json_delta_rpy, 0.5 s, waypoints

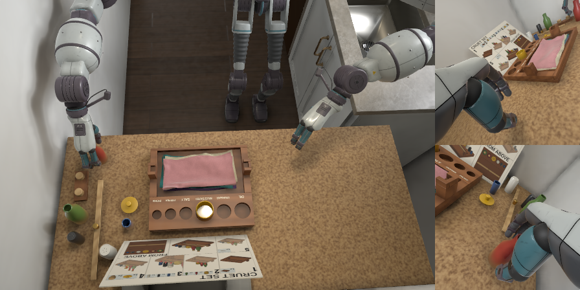R 728 -684 73, 2 1 -100, 100 1 2, 66, tips 21 15 153, 30 101 155, 6 101 155. L 710 40 132, 23 -19 -95, -72 62 -30, 40, tips 21 -28 153, 30 -88 155, 6 -88 154. Base. Camera 1215 -303 1214, -40 4 -91, 3 100 3

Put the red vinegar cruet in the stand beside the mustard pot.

{"right": {"grip": 0.41, "thumb": {"thumb_x": 0.1, "thumb_y": 7.5, "thumb_z": 0.0}, "index": {"index_x": 0.0, "index_y": -9.8, "index_z": 0.0}, "middle": {"middle_x": 0.0, "middle_y": -11.1, "middle_z": 0.0}}, "left": {"thumb": {"thumb_x": 0.2, "thumb_y": -0.3, "thumb_z": 0.0}, "index": {"index_x": 0.0, "index_y": 0.8, "index_z": 0.0}, "middle": {"middle_x": 0.0, "middle_y": 0.4, "middle_z": 0.0}}, "base": {"forward": 0.1, "left": 0.0, "turn_left": 0.0}}
